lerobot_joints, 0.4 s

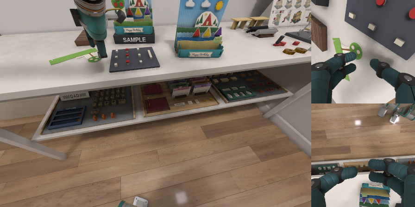R joints 102 72 -70 107 107 -96 -59, 435 -215 276, 0 0 -100, -48 88 0, 17, tips 0 -18 129, 12 16 131, -12 16 131. L joints 70 63 -73 114 46 -100 117, 477 331 66, 31 52 -80, -54 -59 -60, 24, tips 0 21 145, 12 -20 147, -12 -20 147. Torso joints 473. Base. Head 18 50. Camera 181 24 219, 61 20 -77, 31 -95 0
{"right_j1.pos": 102.3, "right_j2.pos": 71.7, "right_j3.pos": -70.2, "right_j4.pos": 107.3, "right_j5.pos": 106.6, "right_j6.pos": -95.8, "right_j7.pos": -58.9, "right_grip.pos": 13, "right_thumb_x.pos": 0.0, "right_thumb_y.pos": -17.5, "right_thumb_z.pos": 129.3, "right_index_x.pos": 11.5, "right_index_y.pos": 16.1, "right_index_z.pos": 131.0, "right_middle_x.pos": -11.5, "right_middle_y.pos": 16.2, "right_middle_z.pos": 130.5, "left_j1.pos": 70.1, "left_j2.pos": 63.1, "left_j3.pos": -73.2, "left_j4.pos": 113.7, "left_j5.pos": 45.6, "left_j6.pos": -99.8, "left_j7.pos": 117.5, "left_grip.pos": 19, "left_thumb_x.pos": 0.0, "left_thumb_y.pos": 20.7, "left_thumb_z.pos": 145.4, "left_index_x.pos": 11.5, "left_index_y.pos": -20.0, "left_index_z.pos": 146.8, "left_middle_x.pos": -11.5, "left_middle_y.pos": -20.0, "left_middle_z.pos": 146.8, "t1.pos": 472.7, "forward.pos": 0.0, "left.pos": 0.0, "turn_left.pos": 0.0, "pan.pos": 18.2, "tilt.pos": 50.1}

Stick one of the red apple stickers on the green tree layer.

{"right_j1.pos": 102.3, "right_j2.pos": 71.7, "right_j3.pos": -70.2, "right_j4.pos": 107.3, "right_j5.pos": 106.6, "right_j6.pos": -95.7, "right_j7.pos": -58.9, "right_grip.pos": 13, "right_thumb_x.pos": 0.0, "right_thumb_y.pos": -17.0, "right_thumb_z.pos": 130.1, "right_index_x.pos": 11.5, "right_index_y.pos": 16.5, "right_index_z.pos": 131.3, "right_middle_x.pos": -11.5, "right_middle_y.pos": 16.0, "right_middle_z.pos": 130.4, "left_j1.pos": 74.0, "left_j2.pos": 63.1, "left_j3.pos": -69.2, "left_j4.pos": 105.6, "left_j5.pos": 64.1, "left_j6.pos": -90.6, "left_j7.pos": 86.3, "left_grip.pos": 18, "left_thumb_x.pos": 0.0, "left_thumb_y.pos": 21.3, "left_thumb_z.pos": 145.9, "left_index_x.pos": 11.5, "left_index_y.pos": -20.1, "left_index_z.pos": 146.8, "left_middle_x.pos": -11.5, "left_middle_y.pos": -20.1, "left_middle_z.pos": 146.7, "t1.pos": 472.6, "forward.pos": 0.1, "left.pos": 0.0, "turn_left.pos": 0.0, "pan.pos": 18.2, "tilt.pos": 50.1}
